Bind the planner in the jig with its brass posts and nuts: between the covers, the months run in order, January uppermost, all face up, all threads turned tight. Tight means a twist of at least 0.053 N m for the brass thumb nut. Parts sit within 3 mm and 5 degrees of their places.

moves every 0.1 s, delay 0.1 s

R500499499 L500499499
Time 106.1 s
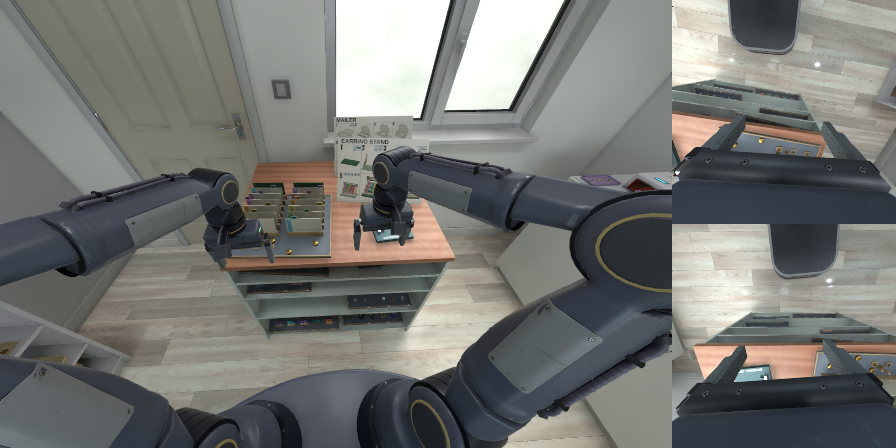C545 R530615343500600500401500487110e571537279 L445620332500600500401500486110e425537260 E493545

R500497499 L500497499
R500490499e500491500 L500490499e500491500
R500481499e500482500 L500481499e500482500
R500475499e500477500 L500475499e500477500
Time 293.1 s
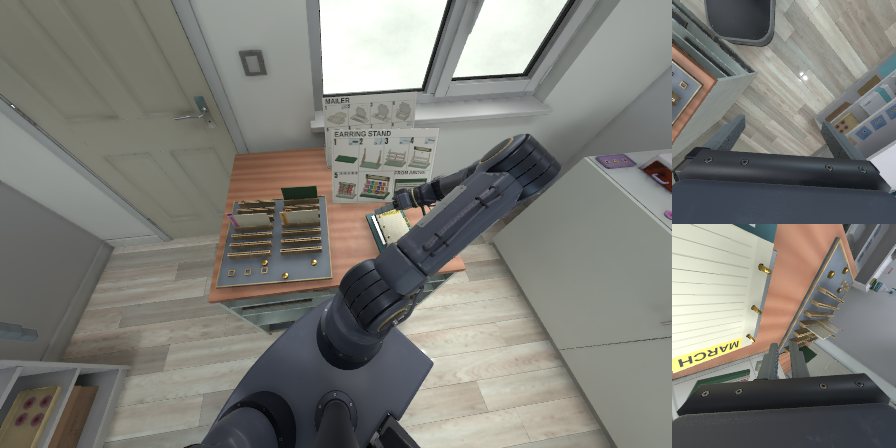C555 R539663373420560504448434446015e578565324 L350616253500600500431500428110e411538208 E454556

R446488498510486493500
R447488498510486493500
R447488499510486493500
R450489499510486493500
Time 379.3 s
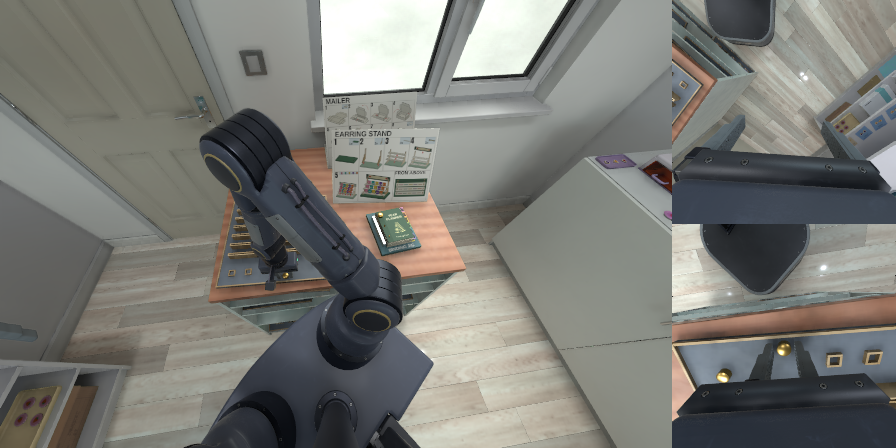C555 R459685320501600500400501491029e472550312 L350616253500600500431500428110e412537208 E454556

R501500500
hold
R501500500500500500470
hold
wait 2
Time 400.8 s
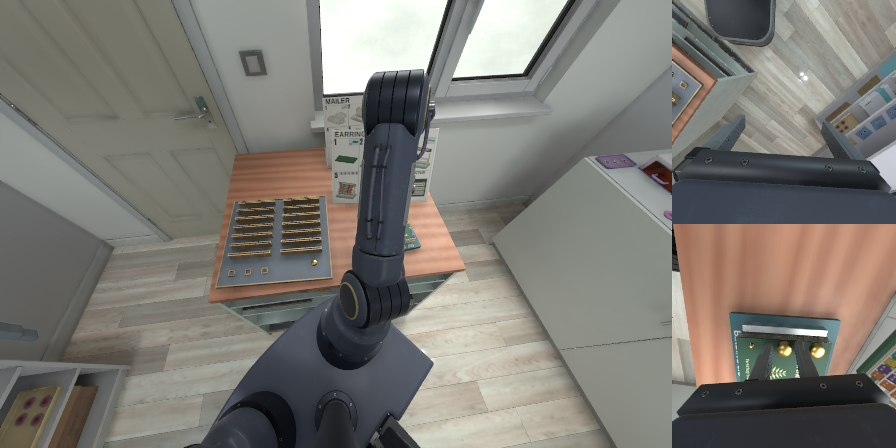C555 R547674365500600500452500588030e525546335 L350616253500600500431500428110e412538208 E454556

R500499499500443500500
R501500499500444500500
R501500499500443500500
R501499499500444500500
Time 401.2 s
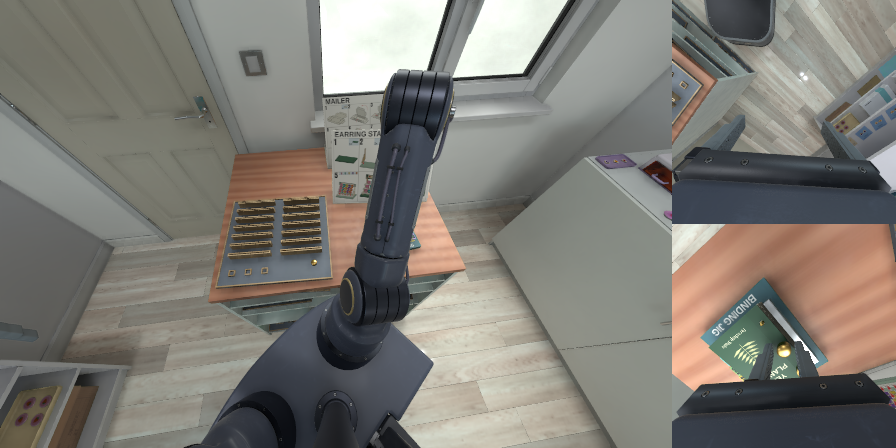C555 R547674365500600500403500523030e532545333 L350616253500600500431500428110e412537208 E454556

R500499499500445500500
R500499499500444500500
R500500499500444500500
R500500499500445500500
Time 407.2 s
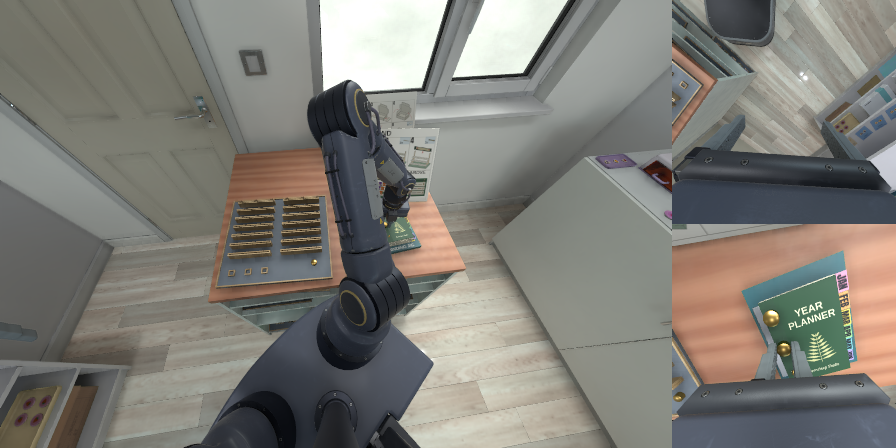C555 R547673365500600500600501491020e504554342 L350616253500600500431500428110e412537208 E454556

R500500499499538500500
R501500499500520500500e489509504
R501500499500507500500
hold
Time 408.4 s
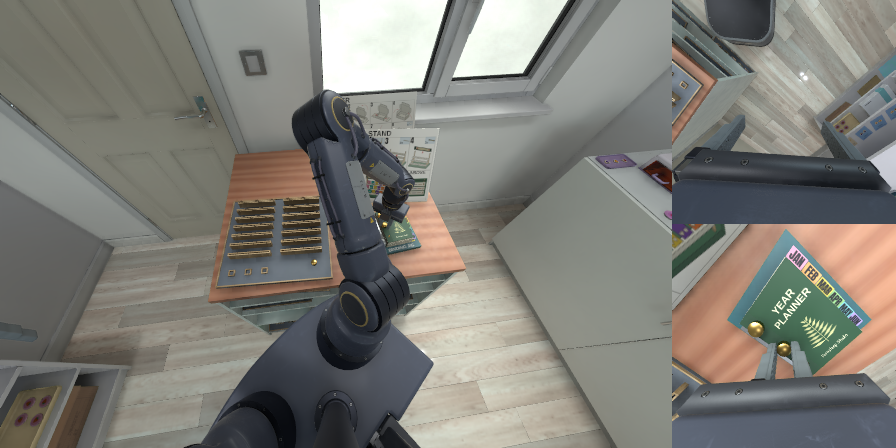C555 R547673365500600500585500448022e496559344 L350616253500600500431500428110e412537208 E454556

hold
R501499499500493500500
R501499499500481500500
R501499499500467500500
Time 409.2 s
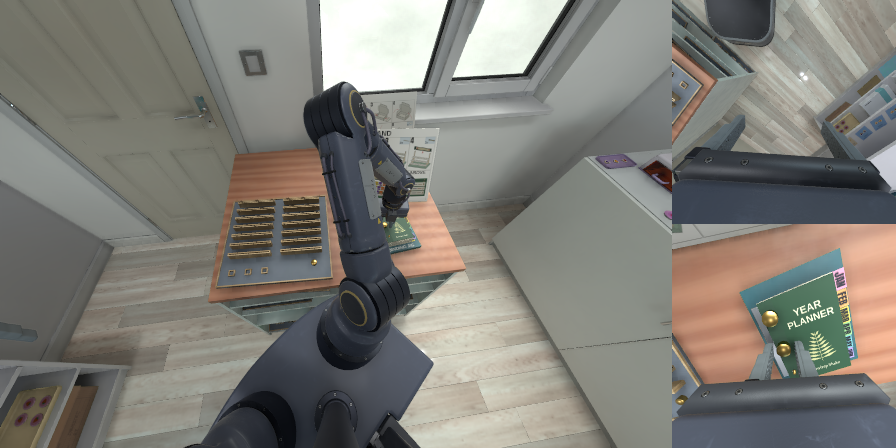C555 R547673365500600500600500506030e503554342 L350616253500600500431500428110e412537208 E454556

R501499499500448500500
R501499499500448500500
R500499499500447500500
R501499499500449500500
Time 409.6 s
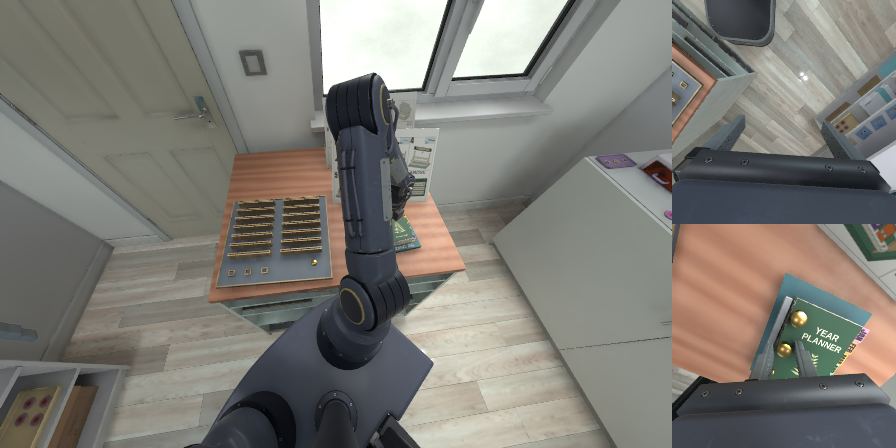C555 R547673365500600500575500567030e513550339 L350616253500600500431500428110e412537208 E454556

R501499499500449500500
R500500499500449501500
R500500499500448501500
R501499500500448500500
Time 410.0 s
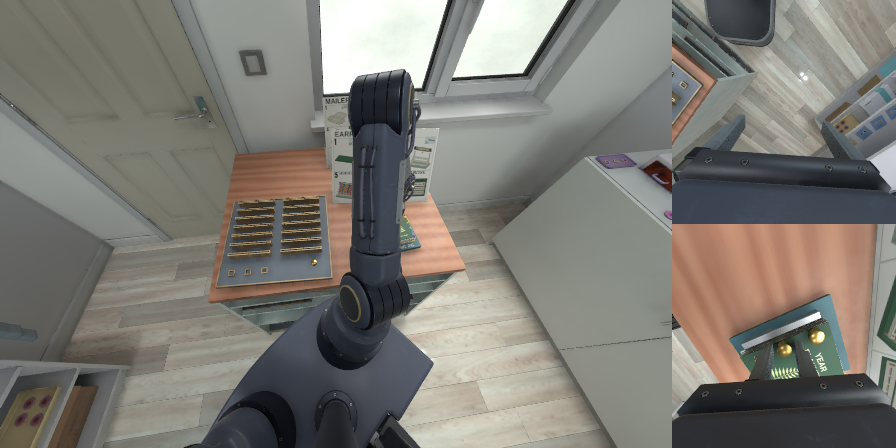C555 R547674365500600500499500600030e521547337 L350616253500600500431500428110e412537208 E454556

R501499499500449500500
R500499499500449500500
R500500499500449500500
R500500499500450500500
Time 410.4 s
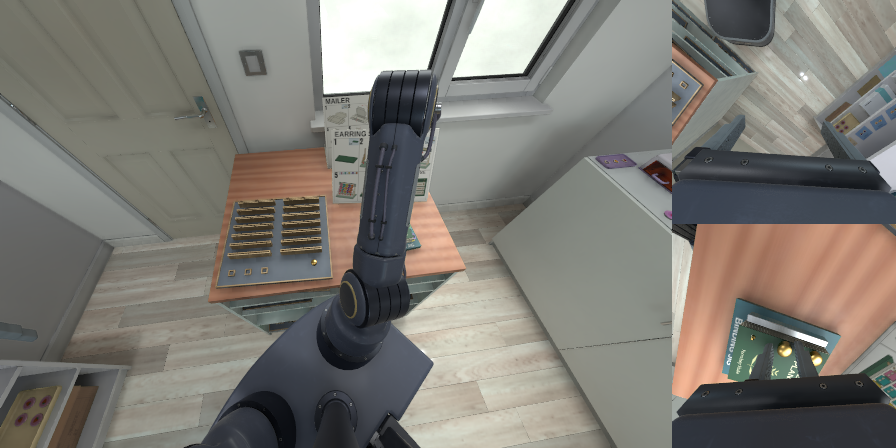C555 R547673365500600500430500571030e528545334 L350616253500600500431500428110e412537208 E454556

R501499499500449501500
R501499499500453501500
R501499499500461500500
R500500499500473500500
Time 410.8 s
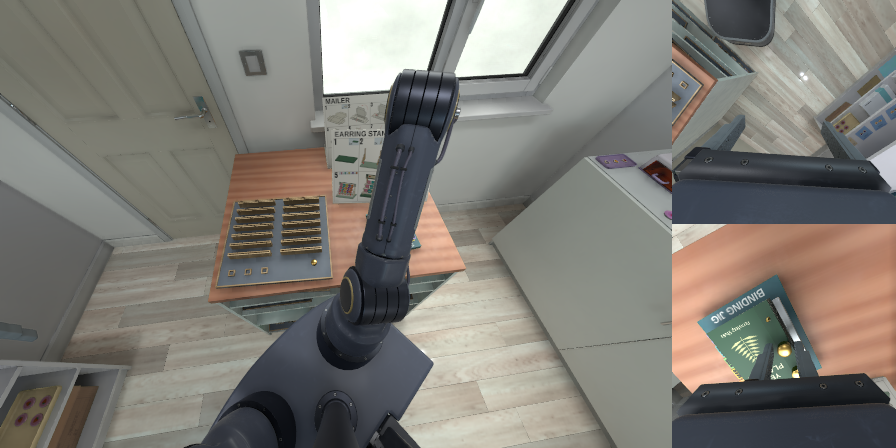C555 R547673365500600500400500507030e534545333 L350616253500600500431500428110e412537208 E454556

R500499499500488500500
hold
hold
R500500499
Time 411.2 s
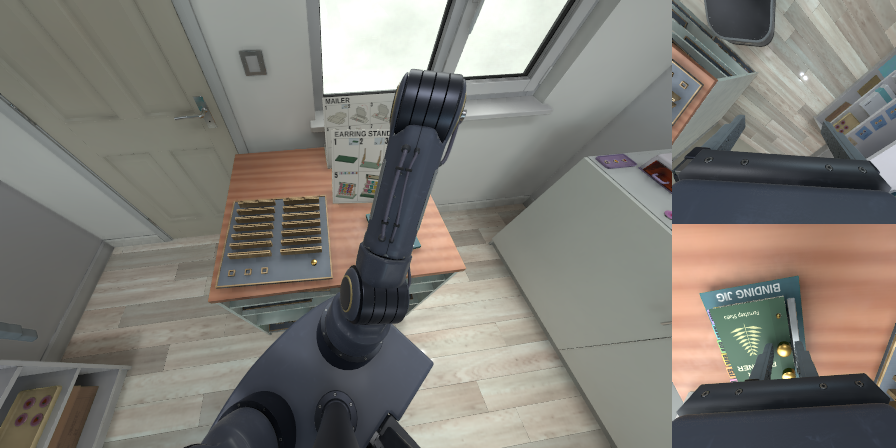C555 R547673365500600500401500483030e536545332 L350616253500600500431500428110e412537208 E454556

hold
hold
R500500499
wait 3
R500499499500500500470
hold
hold
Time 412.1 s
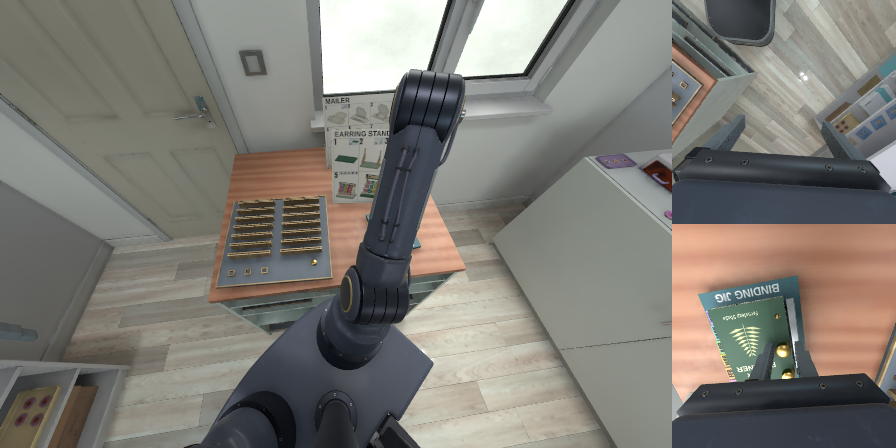C555 R547674365500600499401500483030e536545332 L350616253500600500431500428110e412537208 E454556

hold
hold
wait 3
R501500500500513500506
R501500499500528500500
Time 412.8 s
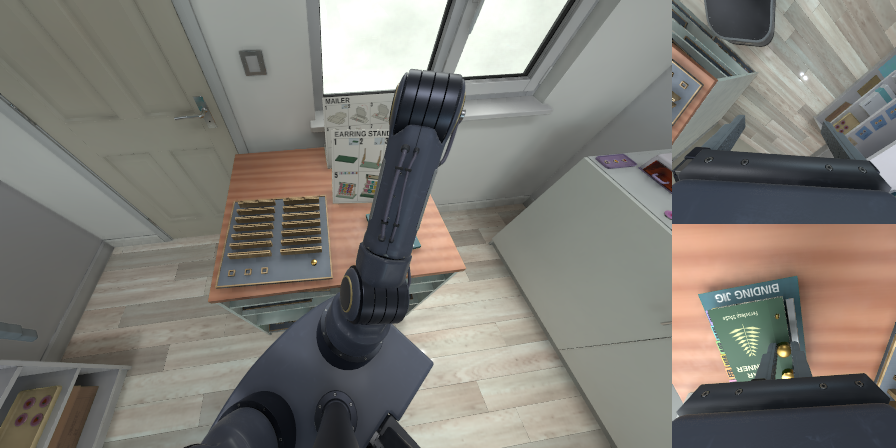C555 R547674365500600499401500483019e536545332 L350616253500600500431500428110e412537208 E454556

R501500499501542500500
R501500499500550500500
R501500499500553500500
R501500499500555499500
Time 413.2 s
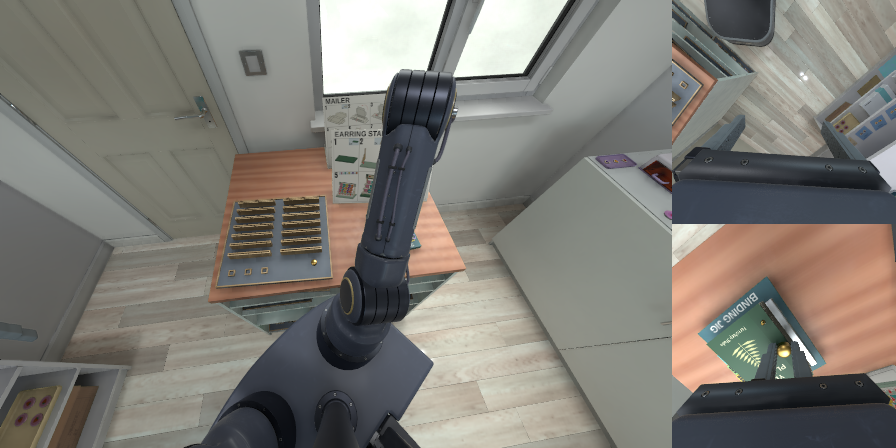C555 R547674365499600500407499537019e532545333 L350616253500600500431500428110e412537208 E454556

R501500499500555499500
R501500499499554500500
R501500499499555500500e478505508
R501500498499554500500
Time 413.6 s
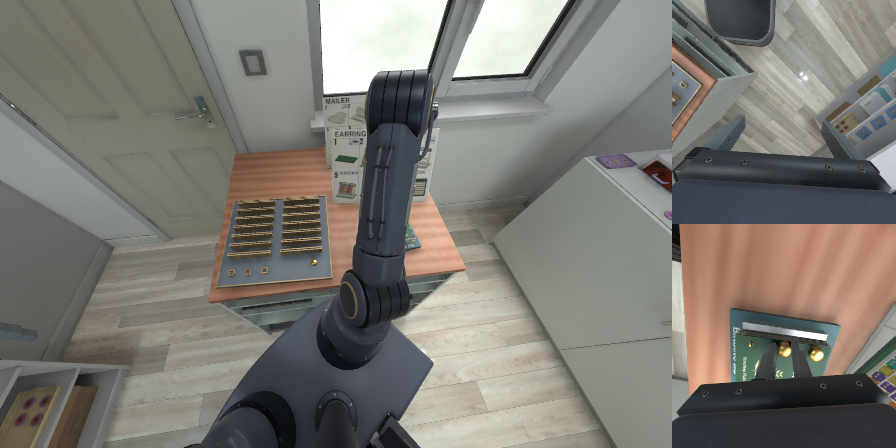C555 R547674365499600500462500593019e526546335 L350616253500600500431500428110e412537208 E454556

R500500498500555499500
R500500498500554499500
R500500498499554500500
R500500498499553501500
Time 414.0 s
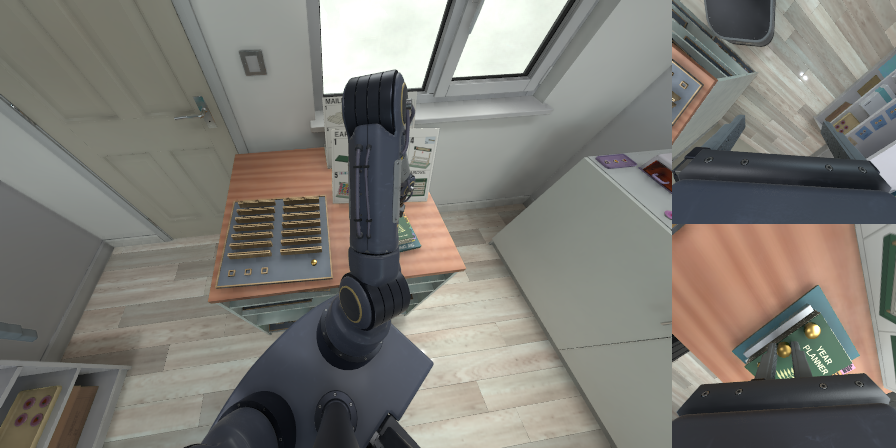C555 R547674365500600501540499592019e517548338 L350616253500600500431500428110e412537208 E454556

R500500498499545500500
R500500498500536500506
R500500499500521500500
R500500499500509500500
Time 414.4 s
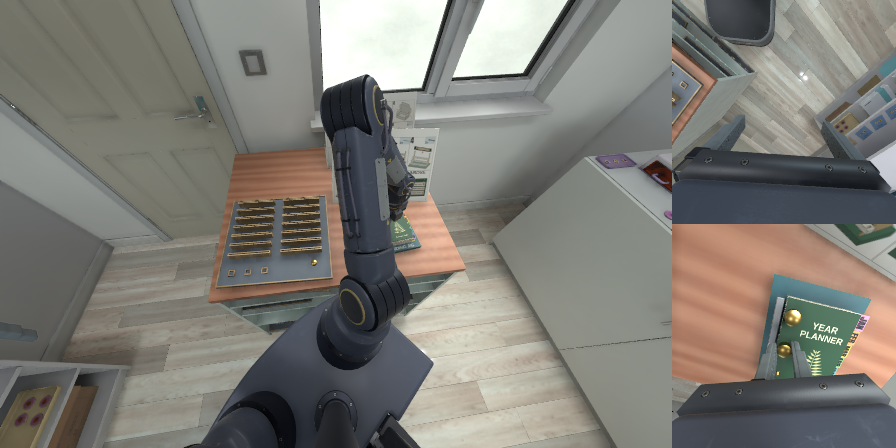C555 R547674365500600500587500549020e509551340 L350616253500600500431500428110e412537208 E454556

hold
hold
hold
hold
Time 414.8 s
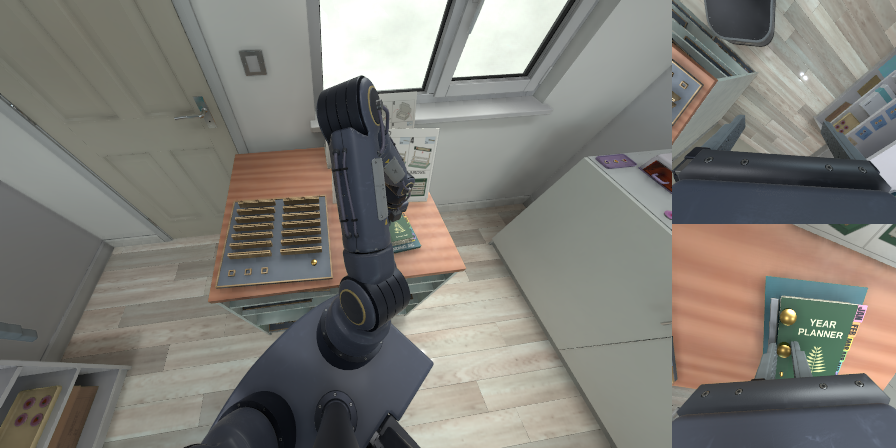C555 R547674365500600500591500542019e508552341 L350616253500600500431500428110e412537208 E454556

R501500499500501501510
hold
R501499499500500500500
hold
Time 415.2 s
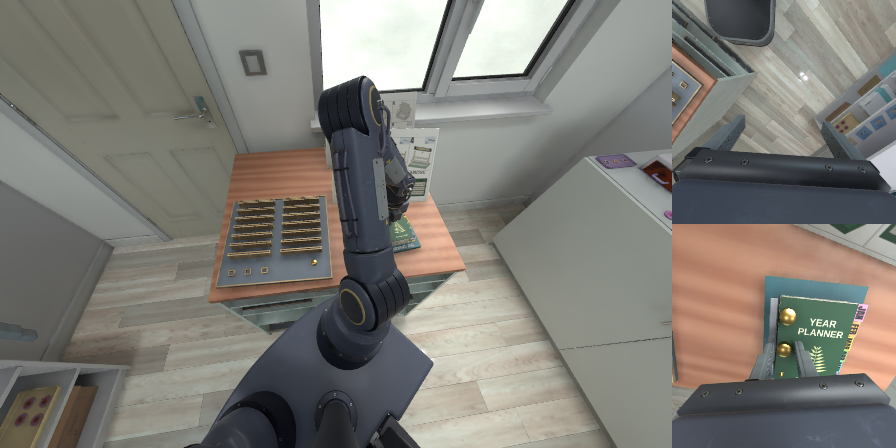C555 R547674365500600500591500542029e509552341 L350616253500600500431500428110e412537208 E454556

hold
hold
hold
R500500500500487500504
R500500500500473500500
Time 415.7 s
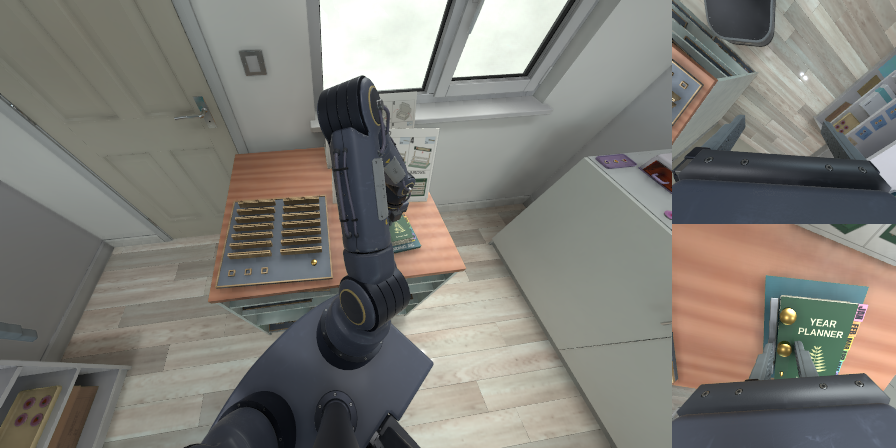C555 R547674365500600500591500542029e508552341 L350616253500600500431500428110e412537208 E454556

R500499499500459500500
R501499499500450500500
R501499499500447501500
R501499500500445501500
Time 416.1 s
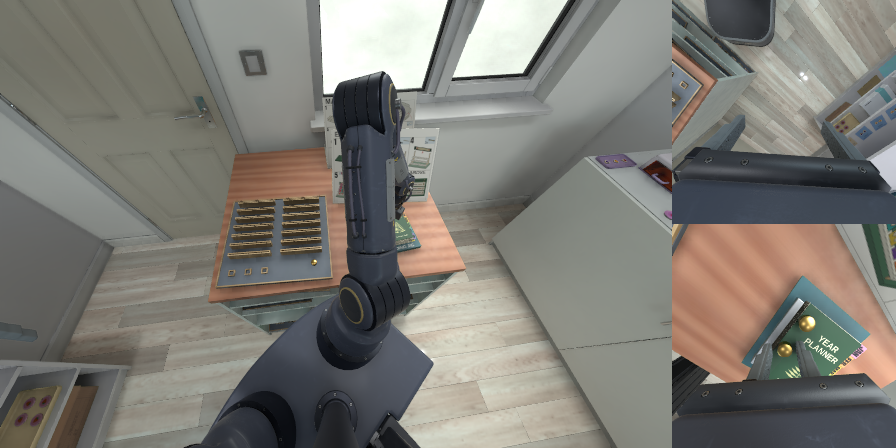C555 R547674365500600500557500582033e514549339 L350616253500600500431500428110e412537208 E454556

R500499499500446500500
R500499499500447500500
R500499499500447500500
R501499499500446501500
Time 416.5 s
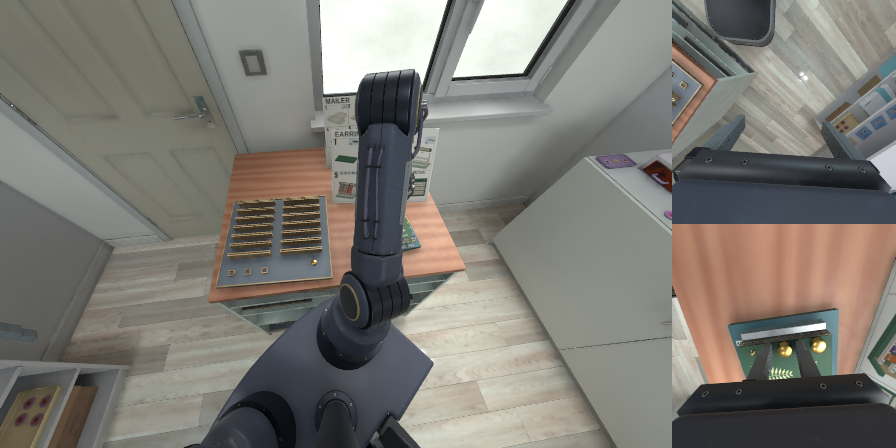C555 R547674365500600500482500598033e523547336 L350616253500600500431500428110e412537208 E454556

R500499499500446501500
R500499499500447500500
R500499499500447500500
R501499499500446500500
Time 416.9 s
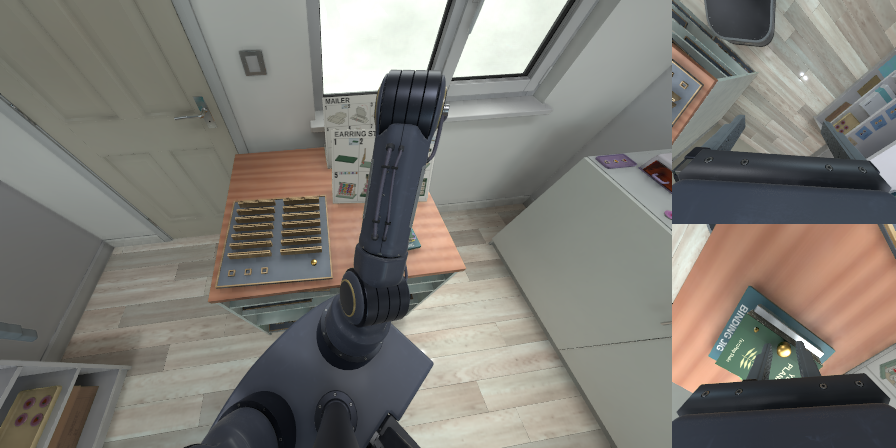C555 R547673365500600500417500556033e530545334 L350616253500600500431500428110e412537208 E454556

R501499500500445500500
R500499499500447501500
R500499499500446501500
R501499499500449500500
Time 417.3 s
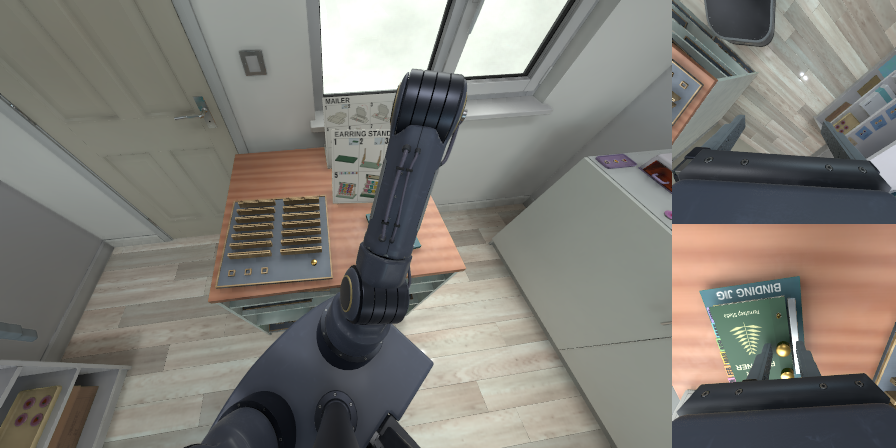C555 R547673365500600500404500471033e536545332 L350616253500600500431500428110e412537208 E454556

R501500499500455500500
R500498499500464500500
R499490498501480500500
R495483495501491500500
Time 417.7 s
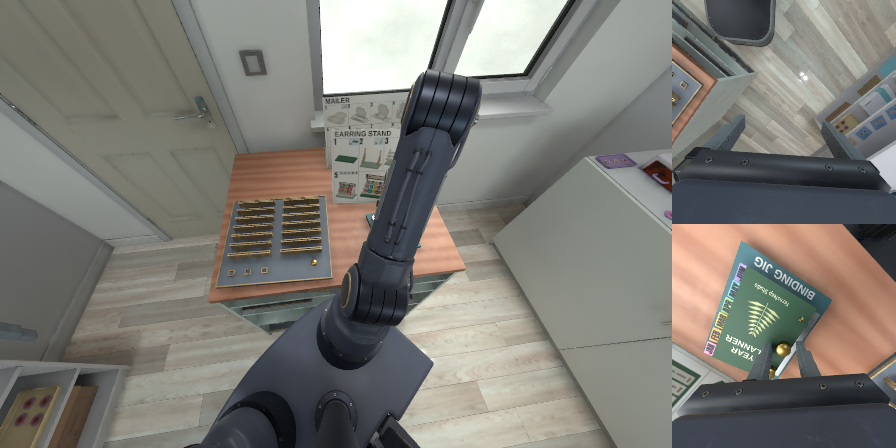C555 R547673365500600499434500425033e540545330 L350616253500600500431500428110e412537208 E454556

R482487487500492500500
R469496479499488500500
R461502474500485500500
R459504472500484500500
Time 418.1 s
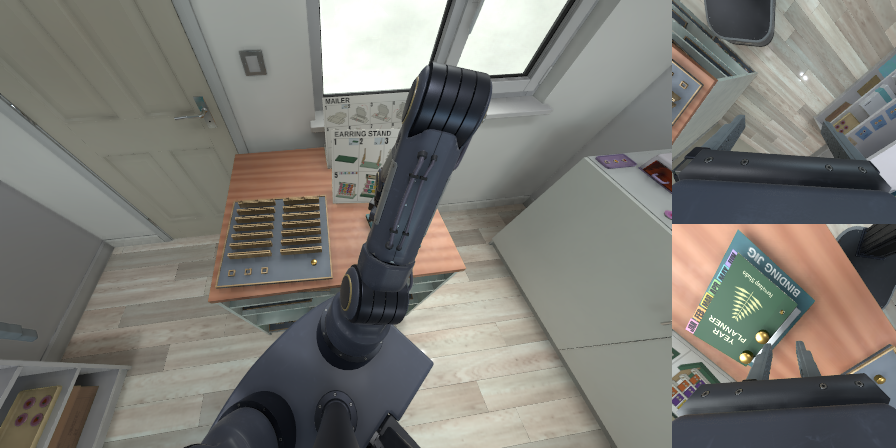C555 R538669359501600500449500414033e538541325 L350616253500600500431500428110e412537208 E454556

R458505471500484501500
R458505471500483501500
R459504471500483500500
R458505471500483500500
